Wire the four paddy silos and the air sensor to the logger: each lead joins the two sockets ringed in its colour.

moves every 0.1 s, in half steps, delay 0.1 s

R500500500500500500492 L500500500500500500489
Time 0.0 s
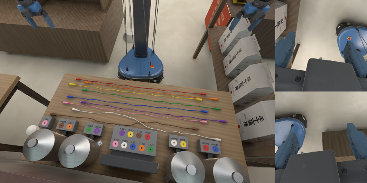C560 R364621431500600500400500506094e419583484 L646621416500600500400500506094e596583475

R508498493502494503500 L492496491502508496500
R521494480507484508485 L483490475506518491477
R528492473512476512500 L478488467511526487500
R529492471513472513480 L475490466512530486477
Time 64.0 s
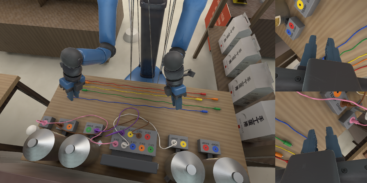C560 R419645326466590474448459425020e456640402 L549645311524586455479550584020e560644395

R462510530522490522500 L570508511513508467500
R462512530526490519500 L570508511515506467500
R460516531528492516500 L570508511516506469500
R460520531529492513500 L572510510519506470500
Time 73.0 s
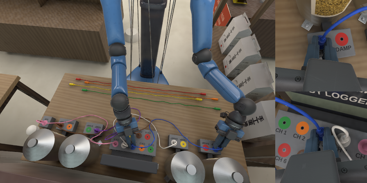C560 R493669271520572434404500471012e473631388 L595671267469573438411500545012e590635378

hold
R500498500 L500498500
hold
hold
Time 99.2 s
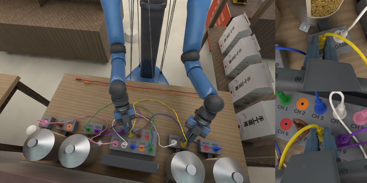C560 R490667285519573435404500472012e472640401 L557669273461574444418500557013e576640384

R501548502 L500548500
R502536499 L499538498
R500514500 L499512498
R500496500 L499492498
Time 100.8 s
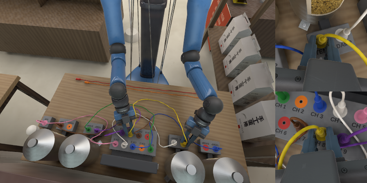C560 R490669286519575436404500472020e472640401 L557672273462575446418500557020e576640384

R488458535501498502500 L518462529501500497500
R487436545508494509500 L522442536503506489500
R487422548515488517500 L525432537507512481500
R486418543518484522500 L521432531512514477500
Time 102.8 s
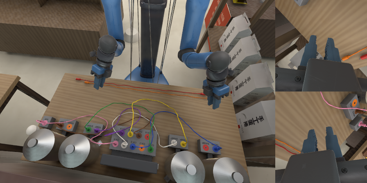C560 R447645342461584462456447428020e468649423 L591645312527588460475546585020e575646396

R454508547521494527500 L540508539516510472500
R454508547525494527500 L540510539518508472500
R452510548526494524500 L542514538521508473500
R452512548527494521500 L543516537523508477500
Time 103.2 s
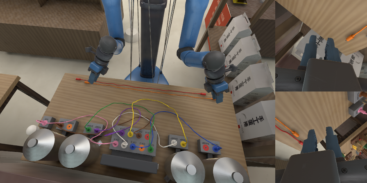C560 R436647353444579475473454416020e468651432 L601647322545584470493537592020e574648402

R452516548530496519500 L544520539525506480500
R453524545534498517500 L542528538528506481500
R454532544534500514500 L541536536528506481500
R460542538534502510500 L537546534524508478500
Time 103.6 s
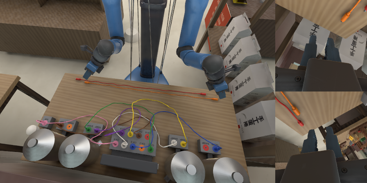C560 R426651363435575489480469407020e467651435 L610652329555581482502521598020e575649406

R464552533535502507500 L532556530519512477500
R471566529531500509500 L524564525515514475500
R475574524525498511500 L521566523511514475500
R482564520517496509500 L516558518506510482500
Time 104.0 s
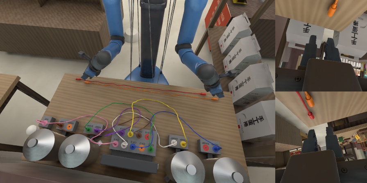C560 R418663370430571509481493402020e467651439 L617664335568573489512504599020e575651416

R488546514508496505500 L513544513502506492500
R494524509 L506522506
L503506501500500500500
L500500500
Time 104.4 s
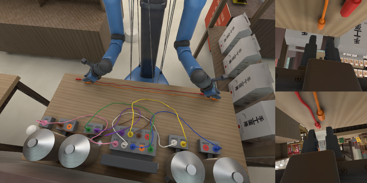C560 R415674374427567513483500401020e468652444 L620674338573567487518500598020e574652424

hold
R501502497 L500502500
R499520491 L498520497
R499538487 L498538492500498500500
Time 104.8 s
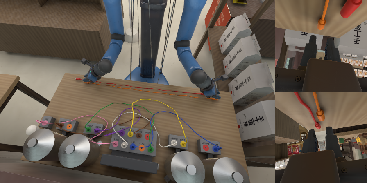C560 R415674373427567512483500401020e467652443 L620675338573567487517500599020e574652424

R499540491500502500500 L498538492
R500530496 L498528497
R500514500 L500514500
hold
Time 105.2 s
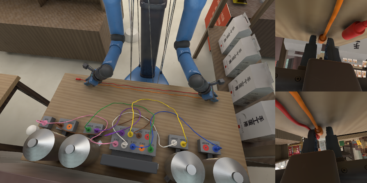C560 R415681371427567513482500402021e467652442 L619682337573567488516500599020e574651424

R500506500
R500506500500500500480 L500500500500500500480
hold
hold
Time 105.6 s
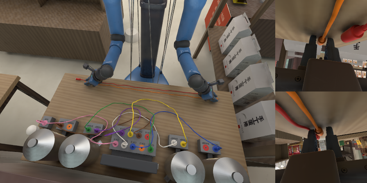C560 R415681371426566513482500402020e467652442 L619682337573567488516500599020e574651424

hold
hold
hold
hold
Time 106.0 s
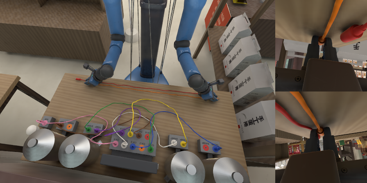C560 R415681372426566514482500402012e467652443 L620682337573567488516500599012e574652424

hold
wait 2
L500502496
hold
hold
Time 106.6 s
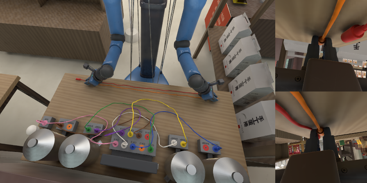C560 R415681372426566514482500402012e467652442 L620682337573567488516500599012e574651424

R499478491496502498500 L493474492499498503500
R500452484494506494500 L487444489497496507500
R498436480488510488500 L480420486493492516500
R498432480481514484500 L477410486492488521500
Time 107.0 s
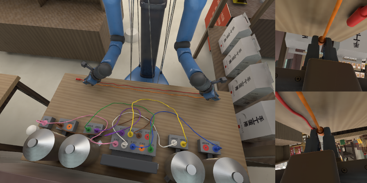C560 R415673369430570513478496403012e467651438 L617671335570571488513504599012e574651419

R499434482476514484500 L471406483487486522500
R499438482475512485500 L464410480483488522500
R496444479471508487500 L453424472476494519500
R496448474469506491500 L442442465470498516500
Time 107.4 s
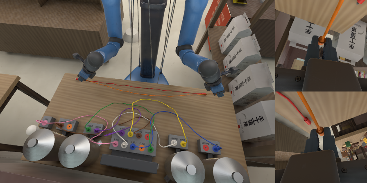C560 R414659364440580503468480407012e465650431 L609652330558579483504518598012e574649407

R499452471468508494500 L432460462470498516500
R497456464469508491500 L427474460472496519500
R496462458469508488500 L426484458474494523500
R495468454471510487500 L427492457476494526500
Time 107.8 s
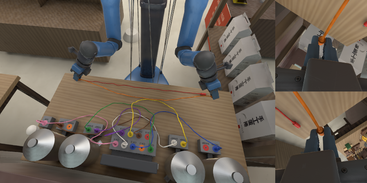C560 R414649357445583487461461417012e462649425 L593645322548582467496539592012e571648403

R496476451474512483500 L429494456481492530500
R495480449476512480500 L430494458485492533500
R495484449478512478500 L430494458486492532500
R495490449479512477500 L430494458489492532500
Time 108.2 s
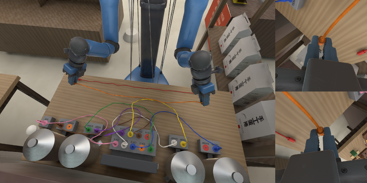C560 R413645347454586477449454428012e459647419 L579644313532585459482548586012e570646398

R495492449480512475500 L431494460495490534500
R495492449482512474500 L431494460497490534500
R495494449486512473500 L430494458499490533500
R497494448488512472500 L428492455502488534500
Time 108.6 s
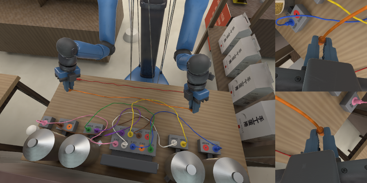C560 R411643334471590468432457441012e452642408 L561643303511590458462543582012e566642387

R494492448490514471500 L425492454508488533500
R493492446493514469500 L422494452511488530500
R494494443496514470500 L418494449512486528500
R494494440494514471500 L417494448509486527500
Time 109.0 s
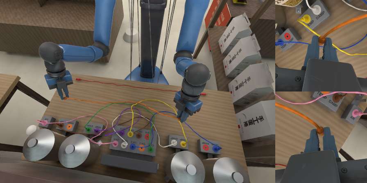C560 R410642321488593465417471451012e445636399 L544642292494594466445526579012e562633375

R492494440489516474500 L415494449500486528500
R493496441484516477500 L416494450492484529500
R495502442480516479500 L415494453489484528500
R495508445478516478500 L414496451487484529500
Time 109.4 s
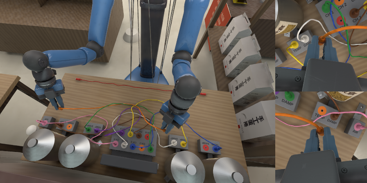C560 R409642309500591458409483463012e441631394 L527641282480591463433515573012e558629370

R495520449476518480500 L416504450486484527500
R495534456477518481500 L420516453486484527500
R496550470477516481500 L435544462486484527500
R497560483480516482500 L456570473487486524500
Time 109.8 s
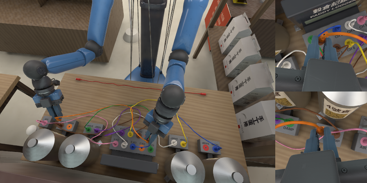C560 R407647299507582443403493477012e439631395 L509643271467582452422506563012e553626369

R500570496485512486500 L478582487490490518500
R501572502489508493500 L496578498493494511500
R499558503493504497500 L503560501
R501538502 L504538500
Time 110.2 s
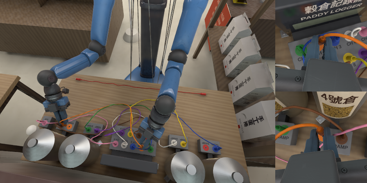C560 R407662298510575434401500486012e442636402 L504660269462574445418500557012e554631374

R501518502 L503516501
hold
hold
hold
L500500500
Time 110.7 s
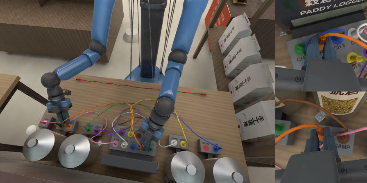C560 R407666298510574434401500486012e442637404 L505663269462574445418500557012e555632375

R498506501 L500508500
R498518501500502500500 L500518500
R498524501 L501526502
R500524500 L501526502
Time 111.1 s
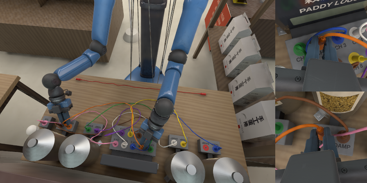C560 R407669298509574434401500487012e443638404 L504667269462574445418500557012e555632376

R501528502 L501528502
R500542500 L501542502
R500548500 L500548500
hold
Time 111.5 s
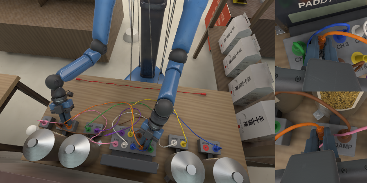C560 R407671298509572431401499487013e443638405 L505669269460572443418500557013e555633376

R500526500 L500528500
R500504500 L500506500
R500496500 L500498500
hold
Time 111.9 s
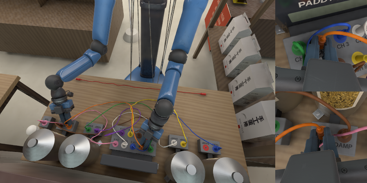C560 R407671298509574434401500486012e443638405 L505669269461574445418500557012e555633376

L500500500
R499498498
hold
hold
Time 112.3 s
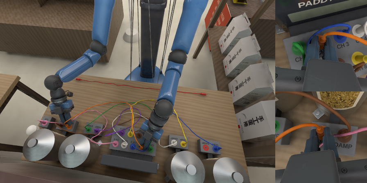C560 R407671298509575434401500486012e443638404 L505669269462574445418500557012e555633376

hold
hold
L501500502
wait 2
R500498500500500500510 L501500502500500500510
R500498500500502500508 L501500502500500500508
hold
R500500500 L500500500
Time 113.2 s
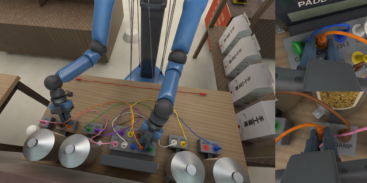C560 R407671298509575434401500487012e443638404 L505669269462574445418500557022e555633376

hold
R499496503 L501496502
R497482518 L511478514
R496464533501498502500 L520458530501502497500
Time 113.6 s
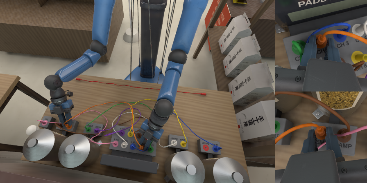C560 R406669299509575434401500487020e443639405 L506667270462574445418500557020e556634377

R497446542507492508500 L527434540505506490500
R495434543515488514500 L529418543509512480500
R497436534520484518500 L529416541511514475500
R498444527521482520500 L531422540513516471500
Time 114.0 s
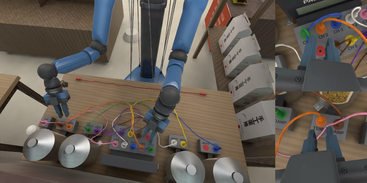C560 R406656308506581442403492479020e442638405 L512651280468581451423507563020e556634378

R498446524522482522500 L545440543514518468500
R499448529522482522500 L561460550514518468500
R499454538522482522500 L572480557512518469500
R498464548522482522500 L577494558510518470500
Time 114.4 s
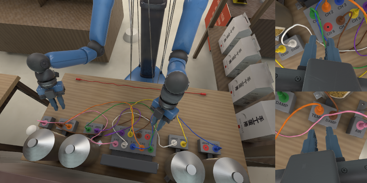C560 R405647314500589455408483466020e441635400 L522642288480590461433517573020e555632375

R495476554517482525500 L578504560501516471500
R495488557509482527500 L578508560490516471500
R496496559506484529500 L575508558486516469500
R496500559507486531500 L571508555488516468500
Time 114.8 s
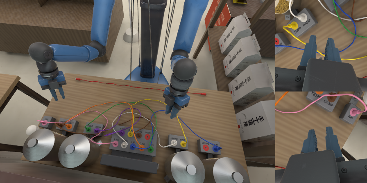C560 R404642326488592464418470451020e442636401 L539643301495592460448532579020e560638382

R495504554510486532500 L569508552490514468500
R496508551513486529500 L567510548494512466500
R496510551517486527500 L563510546499512463500
R493510551518488526500 L559508544502512464500
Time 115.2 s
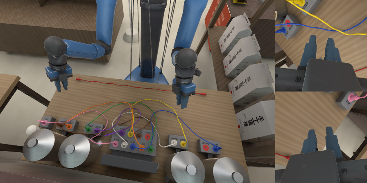C560 R403643339468590470435456438020e450643411 L556645314515587454469549582020e565646398

R495510550520488525500 L559508544504512465500
R496510551522486524500 L559508544507510465500
R494510553523486523500 L559508544510510466500
R493510551526488519500 L561508543512510465500
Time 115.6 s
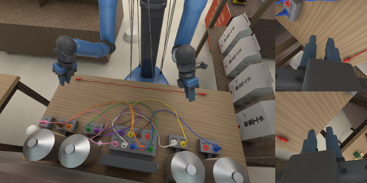C560 R402646351454587480450456425020e455646418 L569646324534583456489550586020e568649408

R493512551528490518500 L561508543514508466500
R493516554528488516500 L562510544516506469500
R493520554529488513500 L562512544520506471500
R494524553531490512500 L562514544523504472500
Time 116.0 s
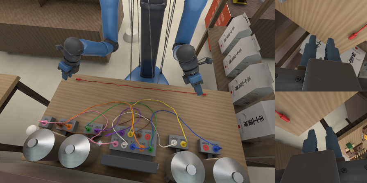C560 R400649362445583494462469413020e458649424 L583649333551578463506539592020e571651416

R495530550534490510500 L561522543525502476500
R493536546533490508500 L559530539529502478500
R494546541529488513500 L554542535530500480500
R497554537525486518500 L546554530531498481500
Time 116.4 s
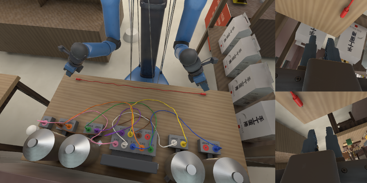C560 R399656372439579507470486406020e461650429 L595654341562575476512521597020e573651421

R496558533521484520500 L537570527526500482500
R498562527519484519500 L531576524519504481500
R498556524513490513500 L523566519511504487500
R498542520506494506500 L514546512505504492500
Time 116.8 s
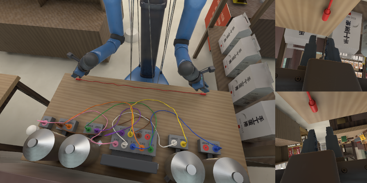C560 R399669379428568512482498402020e467652442 L603669347572568489515501599020e574652428

R499524510 L508524505501502497500
R501508502500500500500
hold
hold
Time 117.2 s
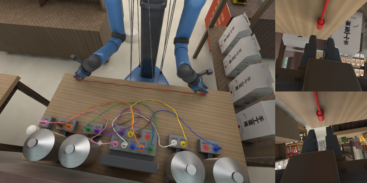C560 R398674380427567512484500401020e468652447 L604674348573567488516500599020e575652432

hold
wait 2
L498498501
hold
hold
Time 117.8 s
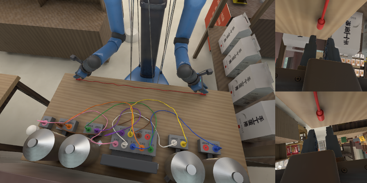C560 R398674380427567512484500401020e468652447 L604674348573567488516500599020e575652432

hold
R500522496500502500500 L499520494
R500542493501504502500 L498540489
R499540494 L499540491
R498528497 L500528496
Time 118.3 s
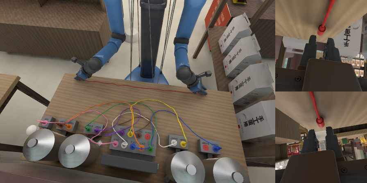C560 R399678380427567513482500402020e468652446 L604678347573567488516500599020e575652431

R500514500 L500514500
hold
hold
R501502502501500497480 L498502501500500500480
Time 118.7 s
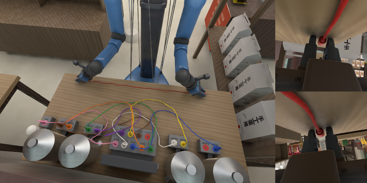C560 R398682379426566513482500402020e468652446 L604682346573567488516500599020e575652431

hold
hold
hold
hold
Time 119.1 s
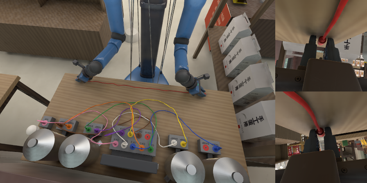C560 R398682379427567513482500402013e468652446 L604682346574567488516500599015e575652431

hold
hold
hold
R506472494499502498500 L499478494499498503500
R513442490495504496500 L497454488497496507500
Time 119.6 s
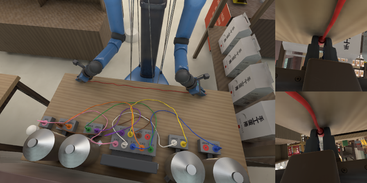C560 R398682379427567513482500402012e468652446 L604682347574567488516500599012e575652431

R517418485489508490500 L497438483492490514500
R519408481486510485500 L496434481489486521500
R526406477481510484500 L496432481486486523500
R535412472475506489500 L495436480483488522500
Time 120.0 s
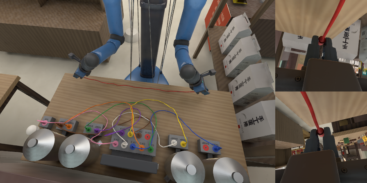C560 R403663375434574511476493403012e465651437 L603668343566575489507508599012e574651422

R544426464471502494500 L495442480478490518500
R553442456466500497500 L495446477474492516500
R560462449465498496500 L492452472473494517500
R566476446467500492500 L491456466474494518500
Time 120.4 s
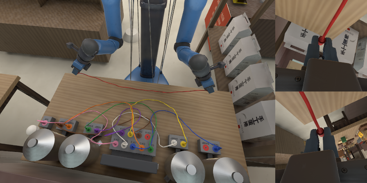C560 R413648367437577493474471408012e465651433 L601655338555581479498526597012e573651416

R567486445468502486500 L490462460475492517500
R566494443468504482500 L486468454476490519500
R566496443470504478500 L487474452478490522500
R565494445474504476500 L486480450481490523500
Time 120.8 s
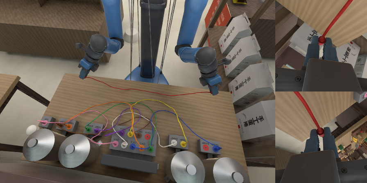C560 R426645356444579477469454417012e466650430 L599648330547583469489541591012e574650410

R563494446476506472500 L486484450485490525500
R564494447478506471500 L488488449486488527500
R565494445480506470500 L488492449489488528500
R565494445481508469500 L486494450492488529500
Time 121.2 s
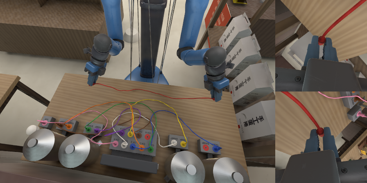C560 R443644342461584463454447429012e467649422 L596644317531587461470548582012e576646398

R565494445486508469500 L486494450492488529500
R565494442489508467500 L489494451494488529500
R569494440494510466500 L488494449497490530500
R571494436498512466500 L488492449499488529500
